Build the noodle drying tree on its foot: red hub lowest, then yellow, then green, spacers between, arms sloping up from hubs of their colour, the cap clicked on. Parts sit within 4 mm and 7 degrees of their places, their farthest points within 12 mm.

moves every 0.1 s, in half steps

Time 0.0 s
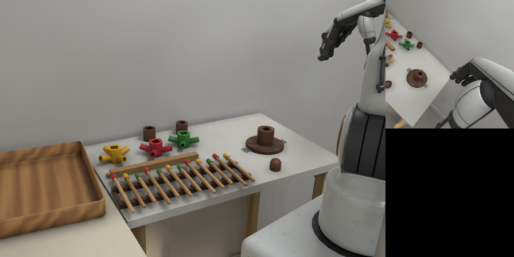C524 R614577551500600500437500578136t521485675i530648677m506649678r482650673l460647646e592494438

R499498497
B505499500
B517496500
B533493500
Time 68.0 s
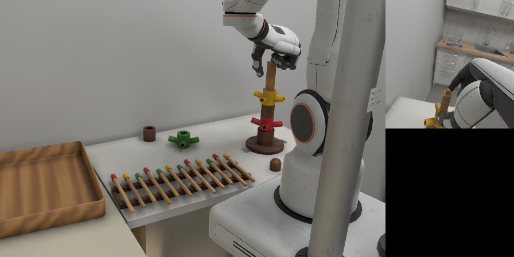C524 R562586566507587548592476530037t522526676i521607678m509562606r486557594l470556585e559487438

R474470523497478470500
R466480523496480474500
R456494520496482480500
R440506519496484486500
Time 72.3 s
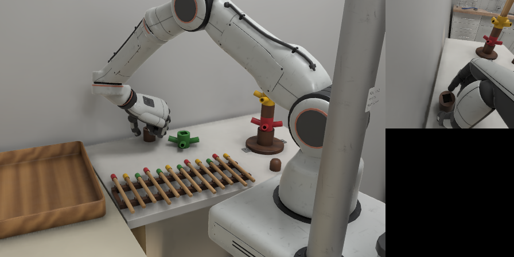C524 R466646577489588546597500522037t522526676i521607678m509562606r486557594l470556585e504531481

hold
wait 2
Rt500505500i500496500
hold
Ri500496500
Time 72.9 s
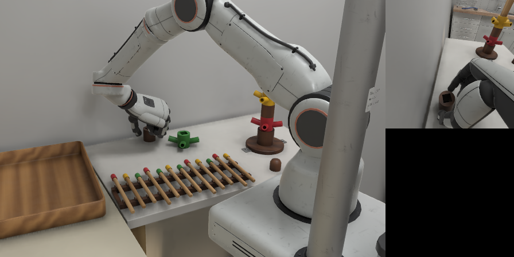C524 R466646577489588546597500522032t522530676i521604678m509562606r486557594l470556585e504532481

Rt500503500i500496500
Rt500503500i500496500
Rt500503500i500496500
Rt500503500i500496500
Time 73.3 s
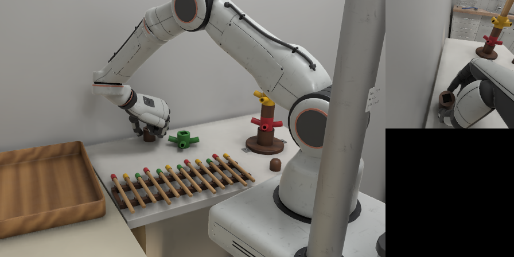C524 R466646577489588546597500522026t522533676i522600678m509562606r486557594l470556585e504532481

Rt500503500i500496500
Rt500503500i500496500
Rt500503500i500496500
Rt500499500i499500500
Rt500506499i500494499m500500498r500500499l500500498
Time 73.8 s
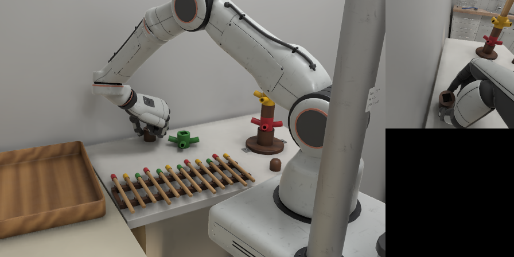C524 R466646577489588546597500522023t522535676i521596678m509562606r486557594l470556585e504532481

Rt501514497i502486497m500499495r500500496l500500496
Rt501519496i503481495l501500496
Rm500500495r500500496l501501496
Rt501520495i502481495m500500495r500500496l501501496
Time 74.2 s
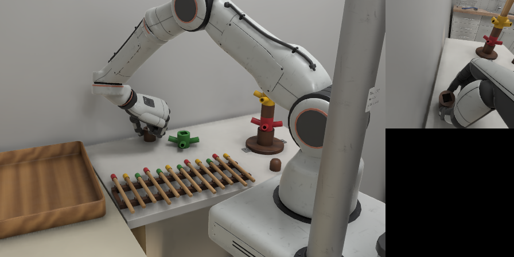C524 R466646577489588546597500522019t522537676i522594678m509561599r486557589l470556580e504532481

Rr500500496
Rm500500496r500501496l500501497
Rm500500496r499501496l500501497
hold
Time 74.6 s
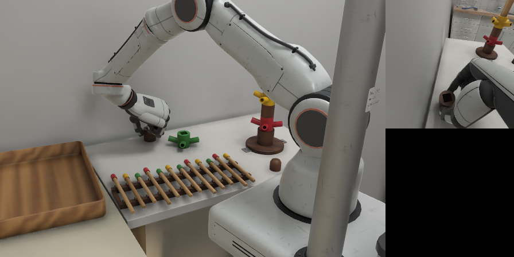C524 R466646577489588546597500522019t521538676i522594678m510561594r486558584l470558576e504532481

Rm500500496r499501496l500501497
hold
R502488501m500501497r500502498l500501498
R502472501
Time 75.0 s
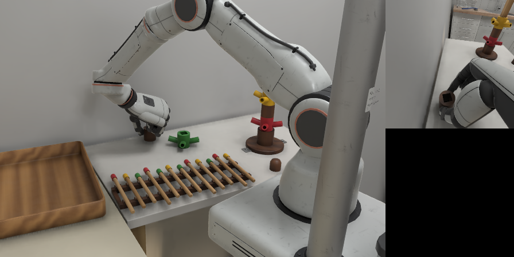C524 R466645578489588546597500523019t521538676i521594678m510562590r486559581l469559573e504531481

R503456499501500503500m500502499r500502499l500501499
R505450497502502507500
R518444497501506509500
R537440495500508508500
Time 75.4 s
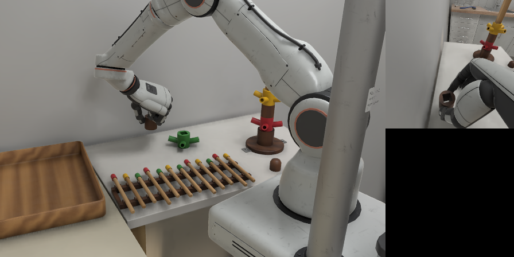C524 R468634577486587547598505520020t521538676i521594678m510564589r486560580l469560572e509524478

R559434493499506504500
R578424491499506497500
R590422488497506495500
R592422487498504493500
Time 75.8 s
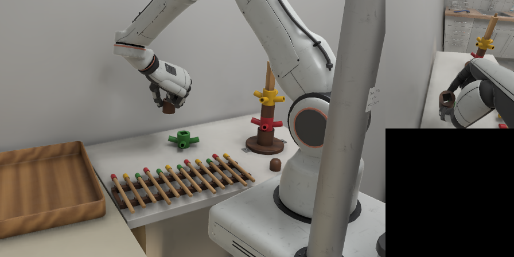C524 R485618575488588547599504516020t521538676i521595678m510564589r486560580l469560572e520510473

R595424490499506491500
R595424490499506491500
R596426488499508491500
R598424488499508491500
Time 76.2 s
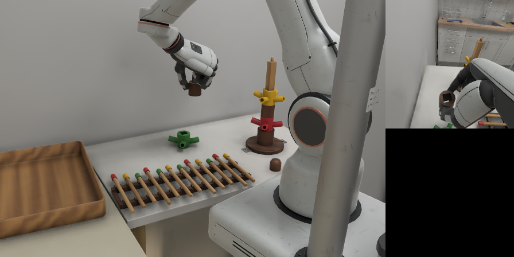C524 R506602572495589546599499513020t521538676i521595678m510564589r486560580l469560572e533499465

R598424488500508494500
R596426488500510494500
R598426488502510494500
R598426488502510494500
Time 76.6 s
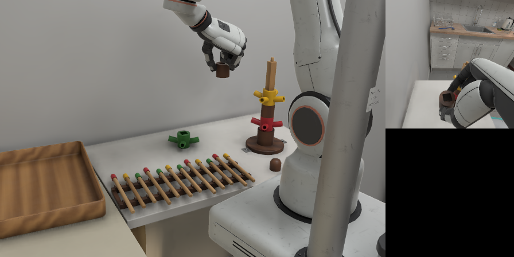C524 R527585570500588547600497507020t521538676i521595678m510564589r486560580l469560572e545492455

R596426488502510494500
R598426488502512494500
R596430488503512497500
R586442487503510497500t503519496
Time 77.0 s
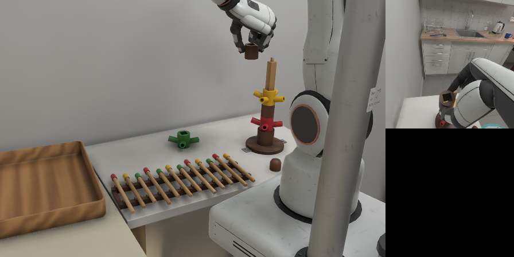C524 R548570567504587548600495500020t521538676i521595678m510564589r486560580l469560572e555488445

R577452488501508498500
R566464491498508499500
R548476494499506502500
R528486496500506506500
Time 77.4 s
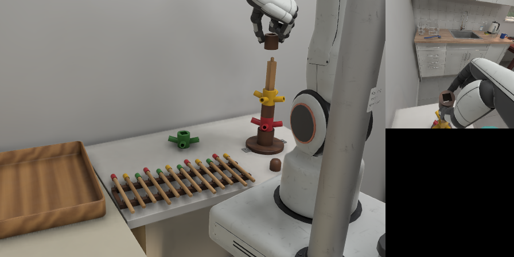C524 R561564566505588548600497496020t522538676i521595678m510564589r486560580l469560572e559487438

R515498498500504506500
R506516500501504504500
R503526499
R501528498
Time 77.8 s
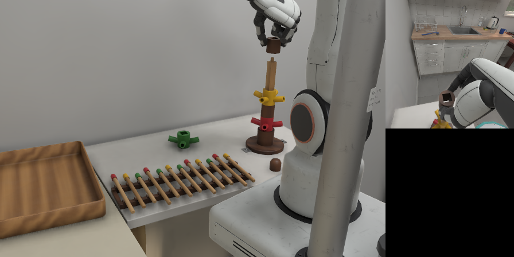C524 R562567565503588548600500493020t522538676i521595678m510564589r486560580l469560572e559487439

R501518498
hold
R500500500
hold
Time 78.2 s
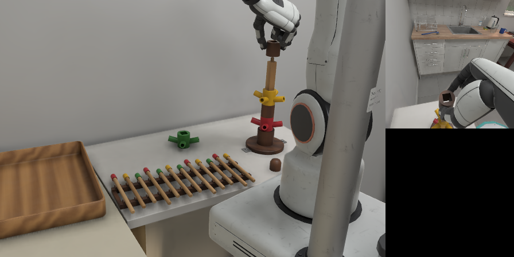C524 R562569566503588548600500493020t522538676i521595678m510564589r486560580l469560572e559487439

hold
hold
hold
R499500497
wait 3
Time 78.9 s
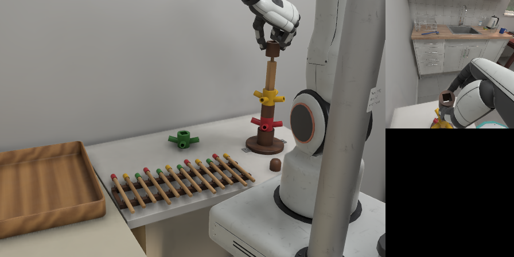C524 R562569566503588548600500493020t522538676i521595678m510564589r486560580l469560572e559487439

R503508499
R502516501498500499500t501519495
R502518501
R500514500
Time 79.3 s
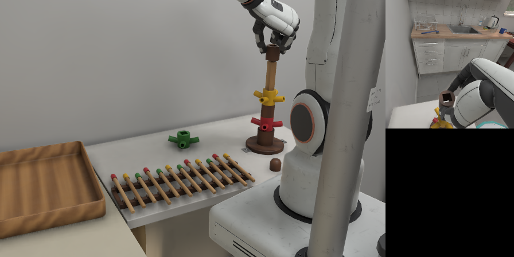C524 R562573566504588547600499493020t522538676i521595678m510564589r486560580l469560572e559487441

R501510498
R501508498
R501510498
R501512498
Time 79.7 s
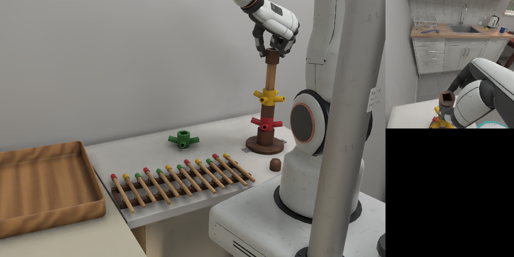C524 R562575566504588547600499493020t522538676i521595678m510564589r486560580l469560572e558487441

R501508498
hold
hold
R501512498
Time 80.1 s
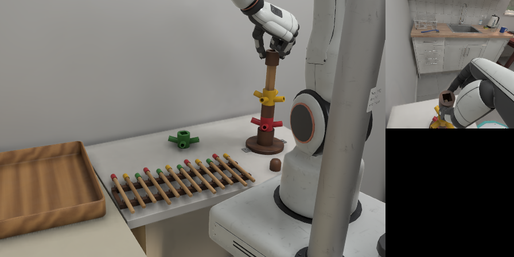C524 R562576566504588547600499493020t522538676i521595678m510564589r486560580l469560572e558487442

R501526498
R502542501
R502552501
R501554498
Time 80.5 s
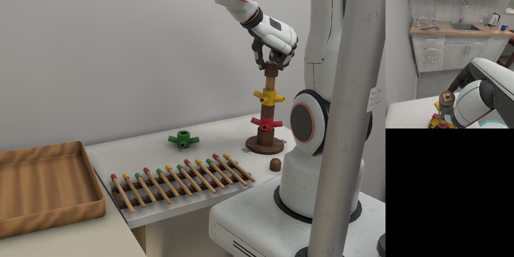C524 R562586566504588547600499493020t522538676i521595678m510564589r486560580l469560572e557488445

R501550498
R501540498
R501532498
R501522498
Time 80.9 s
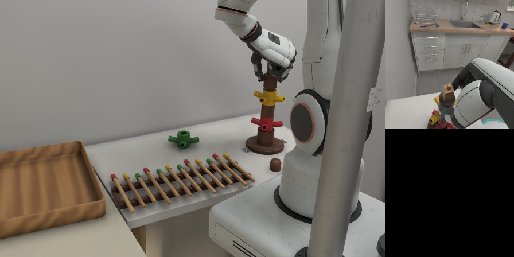C524 R562595566504588547600499493020t522538676i521595678m510564589r486560580l469560572e556489449

R501514498
R501506498
R501502498
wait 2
Rt500509498i501490498
Rt500499500i500499500
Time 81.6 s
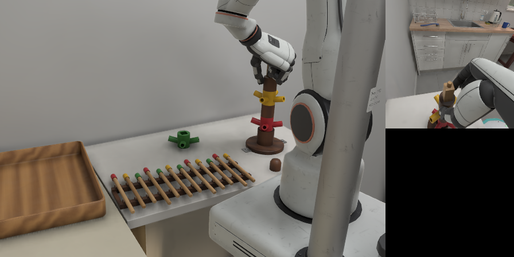C524 R562597566504588547600499493020t522538676i521595678m510564589r486560580l469560572e555489450

Ri500501500
Rt500499500i500502500
R501500498t500499500i500502500
Rt500497500i500502500
Rt500491500i500508500m500499506r500499502l501497503
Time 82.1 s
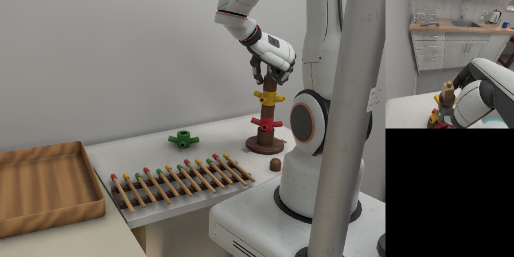C524 R562597566504588547600499493026t521534677i521598678m510564590r486560580l469560572e555489450

Rt500491500i500509500m500498510r500497509l500498504
Rm499498511l501497508
Rm499500508r500499505l500500505
Rm499500506r500500503l501500503
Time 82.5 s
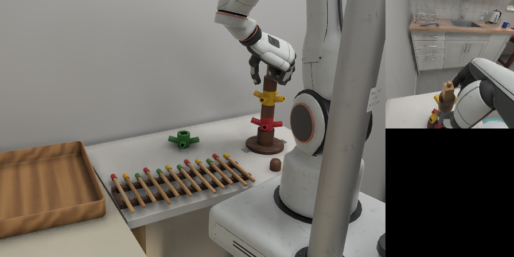C524 R562597566504588547600499493037t521526676i521607678m509562602r486558588l469557580e555489450

Rr500500503l501500502
Rm500500502l501500502
Rr500500503l500500502
Rr500500503l500500502
hold
R501490498l501499502
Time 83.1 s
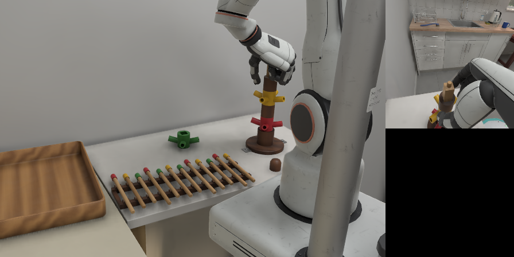C524 R562597566504588547600499493037t522526677i521607678m509561605r486557593l469557583e555489450

R500474494
R500464492498498499500
R500464494495492494500
R501474498491486489500
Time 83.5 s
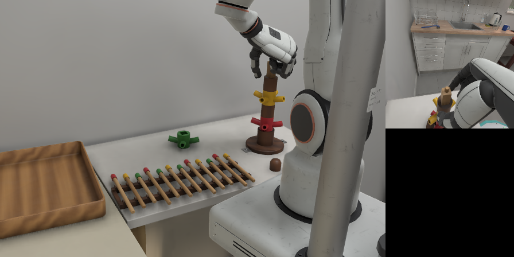C524 R562590565504589546600498496037t522526676i521607678m509561605r486557594l470556584e557488446

R500480500487480481500
R499482504484474476500
R498480506483470474500
R497480510483468474500
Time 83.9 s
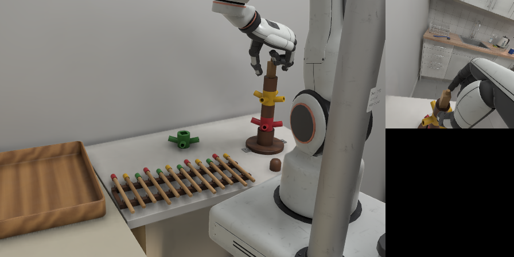C524 R562586565511593536597482516037t522526677i521607678m509561605r486557594l470556584e556488446

R494480513484468472500
R491484516485468472500
R486488519485468472500
R480492517485470474500
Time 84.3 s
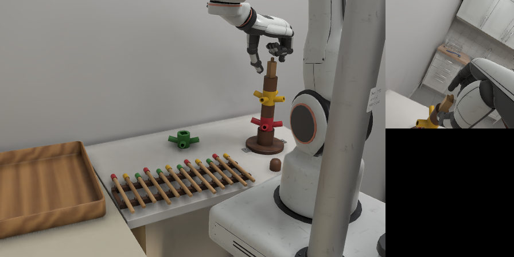C524 R561583568523593528584466542037t522526676i521607678m509561605r486557594l470556584e556488447

R474498517486470479500
R464506514486474483500
R455516509487478488500
R438526504491482495500
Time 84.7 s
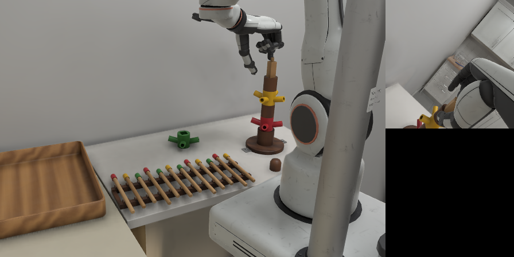C524 R553584571531592523569461562037t522526676i521607678m509561605r486557594l470556584e553489450

R419542498492488506500
R406556494493496515500
R400568492495502524500
R400572492495506530500
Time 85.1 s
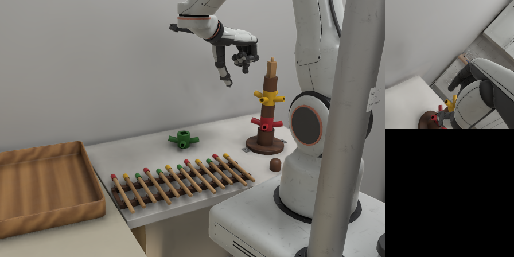C524 R533596570523595520569470566037t522526676i521607678m509561605r486557594l470556584e546492457

R400572492496508532500
R400572490494508532500
R403572489492508531500
R411568491492506527500
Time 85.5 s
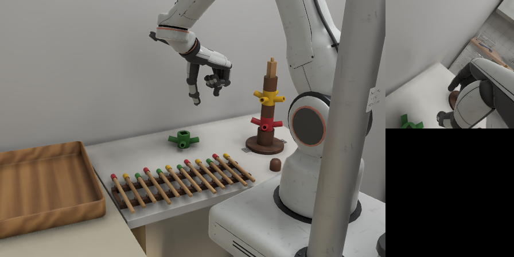C524 R510613568503599515577489563037t522526677i521607678m509561605r486557594l470556584e537497464

R423560493493504523500
R439552494493500515500
R461544496492496506500
R480540498492492500500
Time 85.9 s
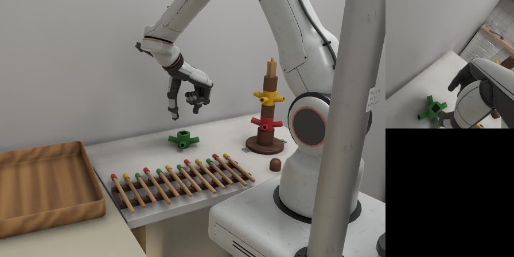C524 R495625567494599509578499563037t522526677i521607678m509561605r486557594l470556584e530503470

R494538500494492498500
R501536498
R503528499
R503518499
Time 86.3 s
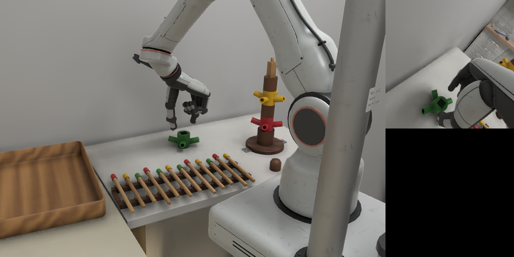C524 R494633567495600506576500565037t522526677i521607678m509561605r486557594l470556584e527506474

hold
hold
hold
hold
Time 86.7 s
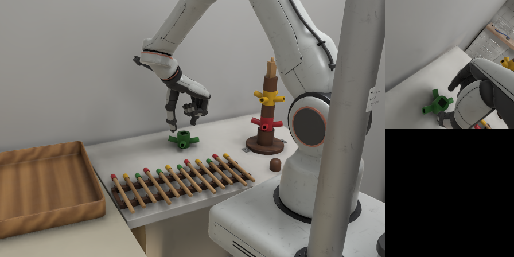C524 R494634567494600506576500565037t522526677i521607678m509561605r486557594l470556584e527507474

R501514503501500498500
R503528503
R504536501
R502534501
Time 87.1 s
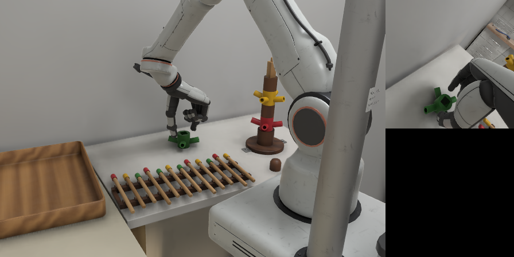C524 R495641567495600506576499565037t522526677i521607678m509561605r486557594l470556584e525509476

R501530498
R501522498
R503510499
R502502501
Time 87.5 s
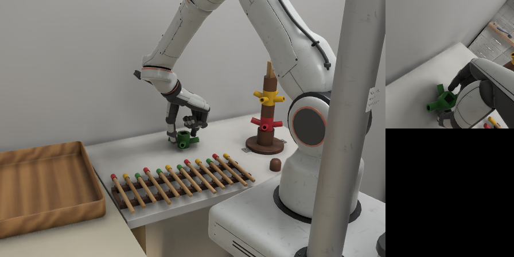C524 R495645567495600506576499565037t522526677i521607678m509561605r486557594l470556584e523512478

hold
hold
Rt500503500i500496500
Rt500505500i500494500
Rt500505500i500494500
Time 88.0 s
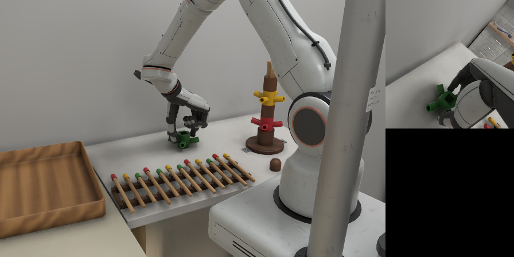C524 R495645567495600506576499565032t522529677i521603678m509561605r486557594l470556584e523512478

Rt500505500i500494500
Rt500504500i500494500
Rt500504500i500494500
Rt500504500i500494500
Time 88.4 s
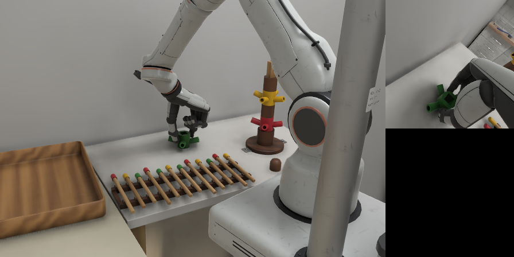C524 R495645567495600506576499565024t522534677i522597679m509561605r486557594l470556584e523512478

Rt500504500i500493500
Rt500499500i500493499
Rt500506499i500492498m500500499r500500499l500500499
Rt501515497i502486496m500500496r500500496l500500497
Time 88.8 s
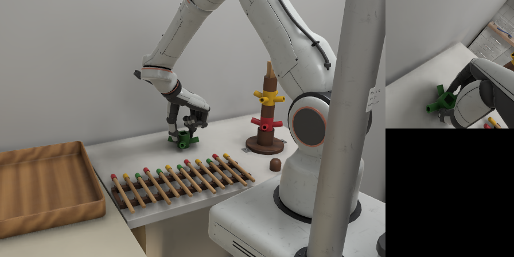C524 R495645567495600506576499565022t521534677i522593678m509561604r486557593l470556584e523512478

Rt502523494i503482494m500500495l501501496
Rm500500495r500500496l501501496
Rt502522495i502481495m500500495r500500496l501501496
Ri502479494m500500496r500500496
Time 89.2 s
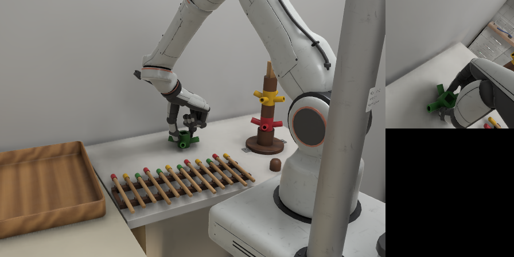C524 R495645567495600506576499565020t521537676i522594678m509562597r486557588l470557578e523512478

Rt502520495m500500496r500501496l500501497
Rm500500496r500501496l500501497
hold
Rm500500496r499501496l500501497
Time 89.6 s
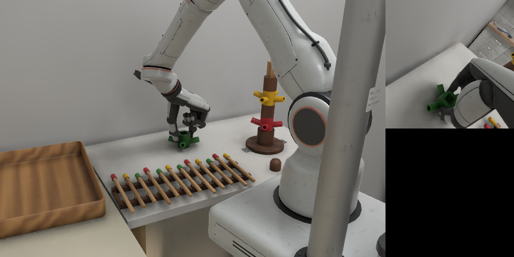C524 R495645567495600506576499565020t521536676i521593678m509562593r486558583l470558575e523512478

hold
R501496498m500501497r499501497l500501498
R501482498
R503466499m500502499r500502498
